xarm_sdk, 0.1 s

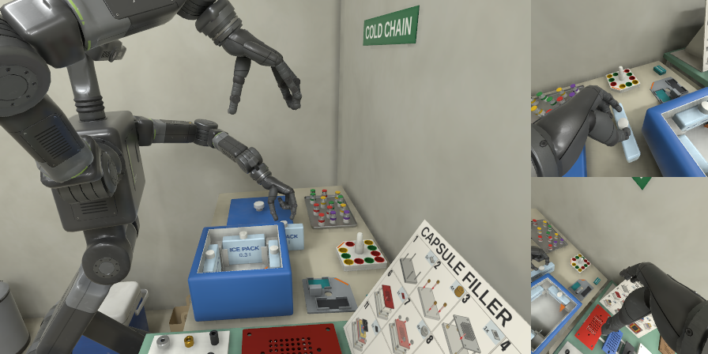R 378 -302 529, 0 0 -100, 100 0 0, 96, tips 15 -12 123, 21 106 124, 4 106 125, -13 107 122, -28 104 102. L 489 -20 123, -12 -49 -87, -97 24 0, 22, tips 15 -21 125, 15 -72 126, 7 -44 74, -10 -40 66, -21 -39 59. Base. Camera 235 -920 628, 20 91 -36, 97 -24 -6
right.set_servo_cartesian([377.7, -302.2, 529.2, 180.0, 0.1, 90.0])
right.set_gripper_position(850)
right.move_thumb(15.0, -12.0, 123.1)
right.move_index(21.1, 105.6, 124.2)
right.move_middle(4.0, 106.3, 125.3)
right.move_ring(-12.5, 106.7, 121.6)
right.move_little(-28.1, 104.4, 102.2)
left.set_servo_cartesian([489.4, -19.6, 122.8, -179.9, -30.1, -104.2])
left.set_gripper_position(191)
left.move_thumb(15.0, -21.5, 124.6)
left.move_index(15.3, -72.3, 125.8)
left.move_middle(6.6, -43.7, 73.6)
left.move_ring(-9.8, -40.3, 65.8)
left.move_little(-21.4, -38.5, 59.2)
base.move(0.0, 0.0, 0.0)

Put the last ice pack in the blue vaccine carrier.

right.set_servo_cartesian([377.8, -302.1, 529.2, 180.0, 0.1, 90.0])
right.move_thumb(14.9, -12.0, 123.1)
left.set_servo_cartesian([489.1, -19.7, 107.0, -179.9, -30.1, -104.3])
left.set_gripper_position(109)
left.move_thumb(15.0, -27.5, 124.6)
left.move_index(15.3, -65.3, 125.8)
left.move_middle(6.5, -43.8, 73.8)
left.move_ring(-9.9, -40.2, 65.1)
left.move_little(-20.8, -38.8, 58.6)
base.move(0.0, -0.1, 0.0)
